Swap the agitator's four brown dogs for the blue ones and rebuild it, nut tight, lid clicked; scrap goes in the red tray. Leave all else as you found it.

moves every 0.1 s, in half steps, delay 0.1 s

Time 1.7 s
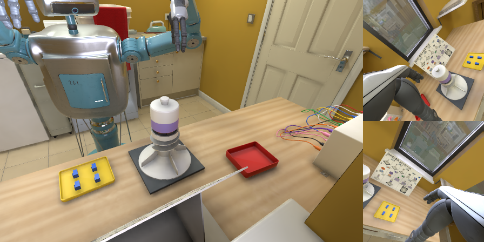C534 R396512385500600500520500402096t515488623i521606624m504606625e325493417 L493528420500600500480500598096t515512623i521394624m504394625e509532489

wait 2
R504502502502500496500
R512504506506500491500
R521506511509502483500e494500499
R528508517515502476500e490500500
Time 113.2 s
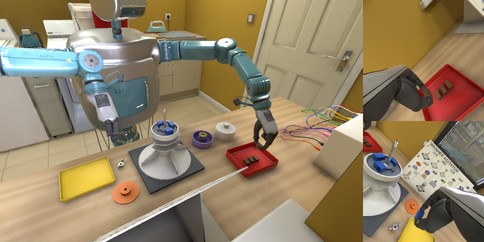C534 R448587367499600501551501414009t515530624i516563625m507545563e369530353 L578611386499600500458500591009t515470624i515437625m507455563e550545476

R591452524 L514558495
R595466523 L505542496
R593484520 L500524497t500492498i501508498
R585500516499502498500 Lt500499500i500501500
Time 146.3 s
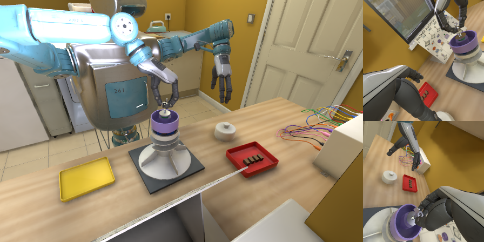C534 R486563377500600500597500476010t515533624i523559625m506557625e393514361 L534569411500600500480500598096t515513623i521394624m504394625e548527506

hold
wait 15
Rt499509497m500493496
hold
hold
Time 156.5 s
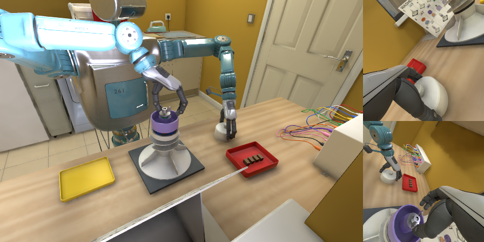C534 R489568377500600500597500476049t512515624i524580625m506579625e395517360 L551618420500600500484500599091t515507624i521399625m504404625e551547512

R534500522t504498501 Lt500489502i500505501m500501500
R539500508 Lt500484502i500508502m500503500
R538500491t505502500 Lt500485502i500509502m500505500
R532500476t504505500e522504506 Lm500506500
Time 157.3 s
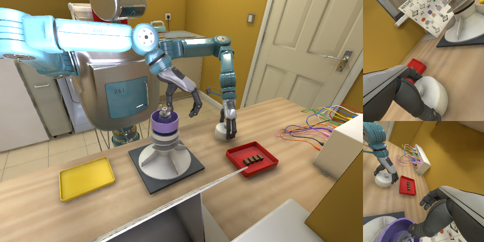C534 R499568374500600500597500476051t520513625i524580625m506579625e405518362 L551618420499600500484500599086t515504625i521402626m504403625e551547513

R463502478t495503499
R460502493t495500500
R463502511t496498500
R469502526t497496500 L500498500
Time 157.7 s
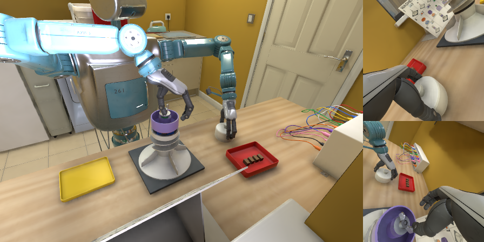C534 R491568371500600500597500475045t515520624i524580625m506579625e396519359 L551618420499600500484500599086t515504625i521402626m504403625e551547513

R482500539t498495500e490482507 L500488500
R497500542t500494500 L500474500
R513500540t501494501 L500456500
R525500533t503495501 L497438500
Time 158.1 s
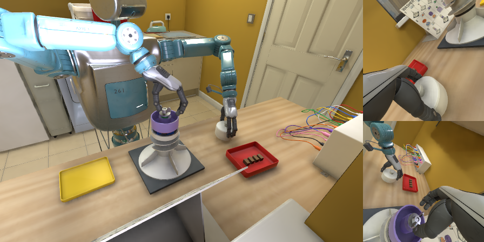C534 R490568379500600500597500476050t511514624i524580625m506579625e397516361 L551613420499600500484500599086t515504625i521402626m504403625e551546514

R536500521t504497501 L493426498
R542500506t506500500 L488418494
R538500487 L479412489
R529500473t504505500 L469404483500498500500
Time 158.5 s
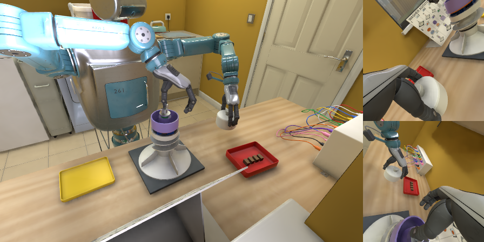C534 R497568381500600500597500476056t514509624i524580625m506579625e403516362 L549598419500600500484500599086t515504625i521402626m504404625e550543515

R515500461t502506500 L465400481
R503500458t501507500 L464400482500498500500
R485500461t499507500e479504489 L464400482500498500500e493454475
R470502467t497506500e467500490 L464400482500498500500e491444472
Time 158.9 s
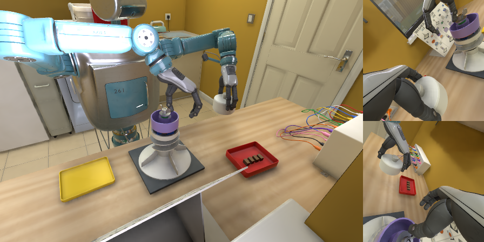C534 R499568373500600500597500476051t520513624i524580625m506579625e405519362 L542577415500600500482500598086t515504625i521402626m504404625e550537511

R461502479t495503500 L467408483500498500500
R459502496t494500500 L471422485t499487501
R464502515 L480444490500498500500
R472500529t497496500 L488464494
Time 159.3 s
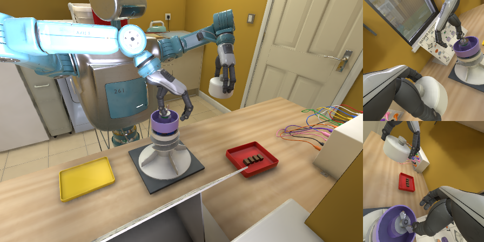C534 R492568370500600500597500475045t515520624i524580625m506579625e398519359 L535558412500600500481500598086t515503624i521402626m504403625e548526506

R485500539t499495500 L494484499
R500500543t500494500
R517500539t501494500
R529500531t503495500
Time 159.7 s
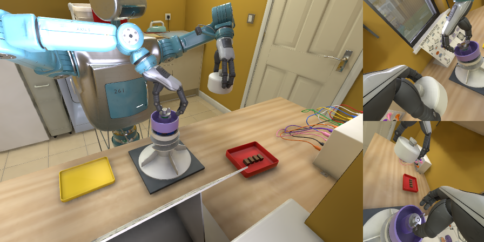C534 R490569378500600500597500476049t511516624i524580625m506579625e396517360 L534555411500600500480500598085t515503624i521402626m504403625e547524504

R538500517t505497500e536494515
R541500501t506500501
R536500485t505503501
R528500471t504505501
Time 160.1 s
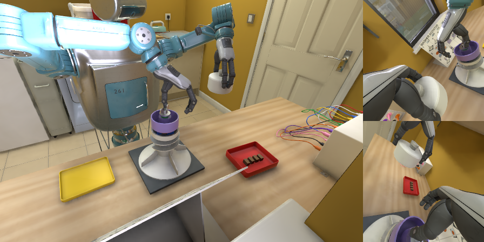C534 R497569380500600500597500476056t515508624i524580625m506579625e403516363 L534555412500600500480500598085t515503624i521402626m504403625e547524504

R513500460t502507500
R497500457t500507500
R483500461t497507499
R470502470
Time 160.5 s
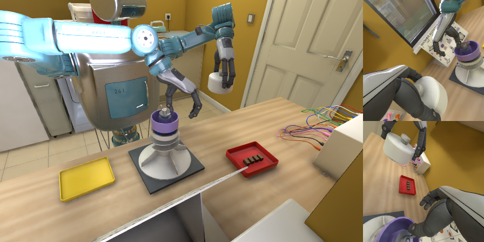C534 R499569373500600500597500476050t520514625i524580625m506579625e405519361 L534555412500600500480500598085t515503624i521402626m504403625e547524504

R461502485t495502499
R457502500t495499500e464494492
R463500518t496497500e469486499
R474500532t497496501e482486503
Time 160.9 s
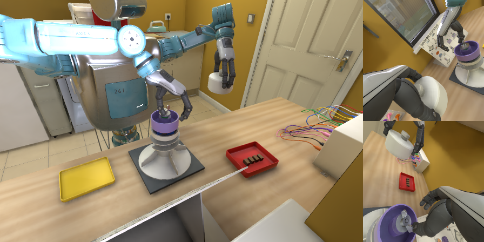C534 R491569371500600500597500475045t515519624i524580625m506579625e397519359 L534555411500600500480500598085t515503624i521402626m504403625e547524504

R490502540t499495501e503488508 L500500500
R504502542e514490509
R519500538t502496500e527490512
R532500529t504497500e536492515
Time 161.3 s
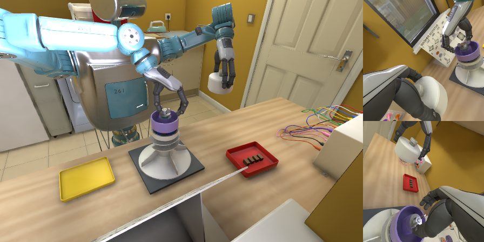C534 R490569379500600500597500476049t511515624i524580625m506579625e396517360 L534555411500600500480500598085t515503624i521402626m504403625e547524504

R538498511t505498500
R539500495t506501500
R533500480t506504500
R524500472t505508500
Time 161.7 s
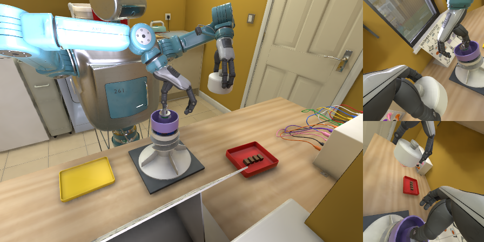C534 R497569380499600500597500476059t514506624i524580625m506579625e403516362 L534555411500600500480500598085t515503624i521402626m504403625e547524504

R515498476t503511500
Rt500514500
Rt497517500
Rt495519499 Lt501488502
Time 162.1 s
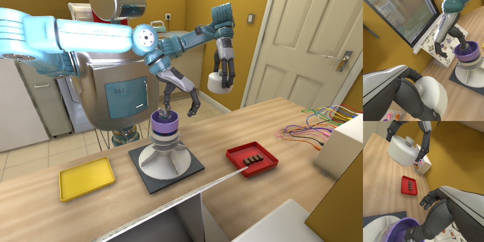C534 R498569377500600500597500476061t521504624i524580625m506579625e405518362 L534555412500600500480500598085t515503624i521402626m504403625e547524504

Rt494520499
R505500494t493521498
Rt493521498 L503502498
Rt493521498 L505502496
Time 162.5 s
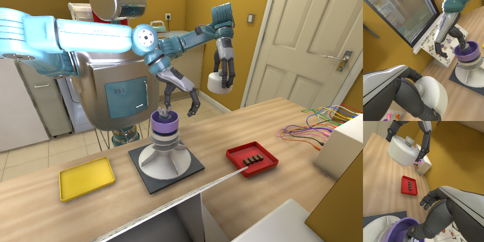C534 R498569377500600500597500475055t519510624i524580625m506579625e405518362 L534555412500600500480500598086t515504625i521402626m504404625e547524504

Rt493519498
Rt492517498
hold
Rt492509498
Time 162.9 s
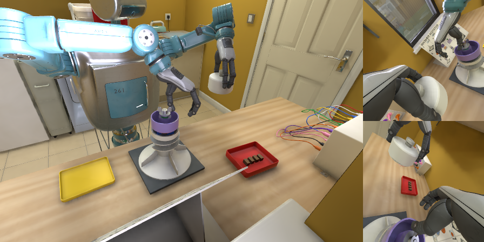C534 R499569377500600500597500475038t516527623i524580625m506579625e405518362 L534555411500600500480500598086t515504625i521402626m504404625e547524504

Rt494499499
Rt500491501
Rt504487502
Rt505485502
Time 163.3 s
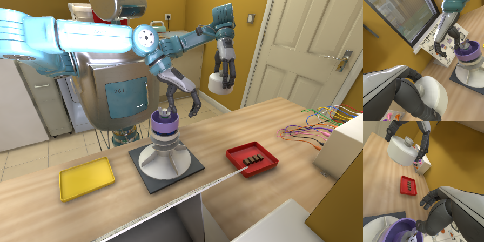C534 R499569376500600500597500476037t510527623i524580625m506579625e405518362 L534555411500600500480500598086t515504625i521402626m504404625e547524504

Rt505489502i499499500
R496494505t504500501i499494500m500494500
R496486505t503502501i500488500m500488500
R496476505500498500500i500488500m500488500
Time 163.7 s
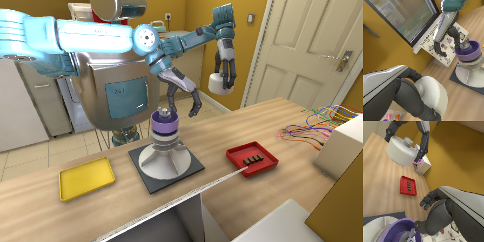C534 R499568376500600500597500476036t513525624i524576625m506577625e405518362 L534556411500600500480500598086t515504625i521402626m504404625e547524504

R497470500500494500500t501502500i500493500m500493500
R493476498500482500500t500503500i500495500m500495500
R488486497500464500500t500503499i500498499m500498499
R481494495500450500500t501516496i499491498m500492497
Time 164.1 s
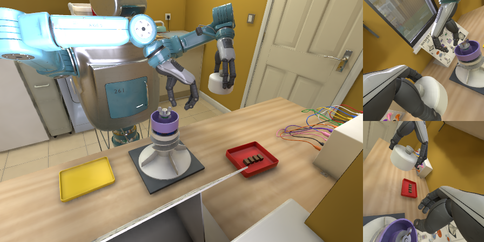C534 R498563376500600500600500490023t515528624i524565625m506566625e403519361 L534555411500600500480500598086t515504625i521402626m504404625e547524504

R478496494500440500500t500501500i500499500m500499500e487540477
R475496494500434500500t501510498i499495499m500495499e495540481
R475494494500432500500t500493502i500503501m500503502e504542485
R478496494500436500500m500502501e511534492
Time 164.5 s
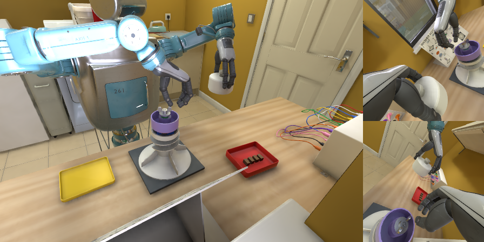C534 R493562375500600500595500530011t516536623i523561624m506562624e401526357 L534555411500600500480500598086t515504625i521402626m504404625e547524504

R482498496500444500500i501503501
R486498498500458500500 Lt499488501m501506500
R490500497500472500500
R496498498498486501500
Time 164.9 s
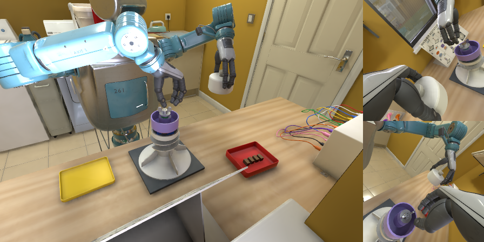C534 R490561374501600500578499562020t515529624i524564625m506564625e404532356 L534555411500600500480500598086t515503624i521402626m504404625e547524504

R498498501
hold
R500500500500500500500
hold
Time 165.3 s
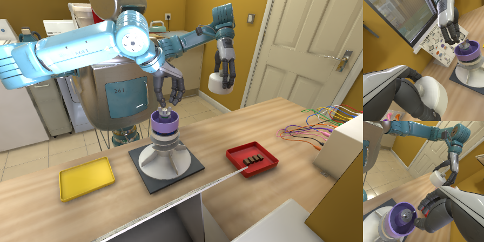C534 R489561374500600500576500565020t515529624i524564625m506564625e405533356 L534555411500600500480500598086t515503624i521402626m504404625e547524504

hold
hold
R497502502500496500500
R496504505500488500500
R492506509500476500500
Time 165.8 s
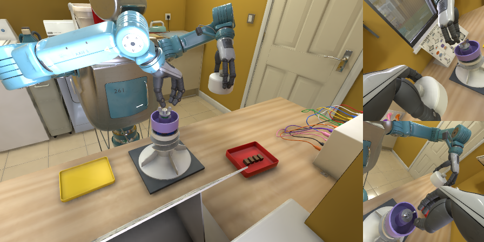C534 R489561374500600500574500567020t515529624i524564625m506564625e405533356 L534555411500600500480500598086t515503624i521402626m504404625e547524504

R488510514500466500500 Lt501488502
R486510515500464500500
R488510514501468502500
R492520509501478502500e508510501
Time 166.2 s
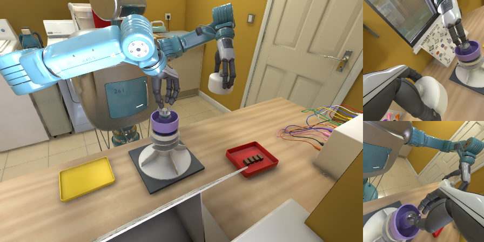C534 R486563377501600500556500583020t515529624i524564625m506564625e408536356 L534555411500600500480500598086t515504625i521402626m504404625e547524504

R494528505500488500500e498510497
R497528502
R500522500500502500500
R500512500500516500500
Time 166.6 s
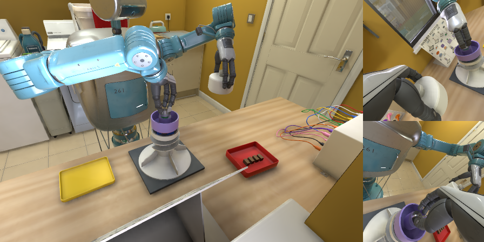C534 R485568378500600500549500587020t515529624i524564625m506564625e408538356 L534555411500600500480500598086t515504625i521402626m504404625e547524504

R500504500500530500500
R501500502500538500500
R501500502500540500500
R501500502500540500500e468482494
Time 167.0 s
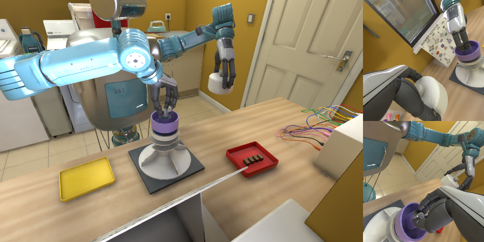C534 R486569379500600500570500571021t515529624i524564625m506565625e402538354 L534555411500600500480500598086t515504625i521402626m504404625e547524504

R500500500500540500500t500501500
R500500500500538500500
R502500499500538500500
R502500499500540500500t503502500m499498499
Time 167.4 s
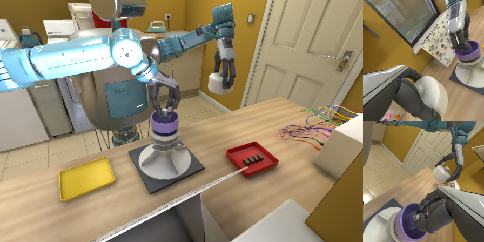C534 R486569379500600500586500552023t512528624i524564625m507566626e398534353 L534555411500600500480500598086t515504625i521402626m504404625e547524504

R502500499500540500500t504503500m499497499
R503500498500540500500t505504500e484468505
R503500498500540500500t506504500m499496499
R502500499499540498500t507505499
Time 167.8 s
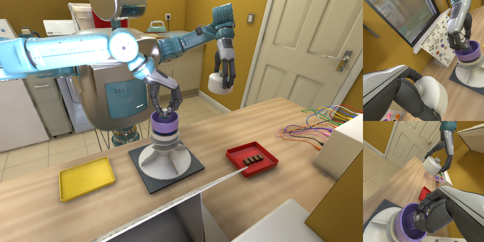C534 R486569379500600500597500525023t511527625i524564625m507566626e394529354 L534555411500600500480500598086t515504625i521402626m504404625e547524504

R502500499499542498500t508505499m499495499
R503500498500542500500
R503500498500540500500t509506499m498494498
R502500499500540500500t510507499
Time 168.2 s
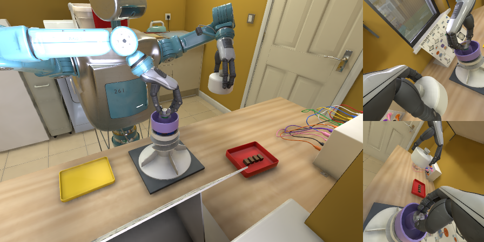C534 R486569379500600500600500497023t511527625i524564625m507566626e393523356 L534555411500600500480500598086t515504625i521402626m504404625e547524504

R502500499500542500500m498494498e509466518
R500500497500542500500t511508499
R500500497500542500500t512508499
R500500497500542500500t513509498m498493497
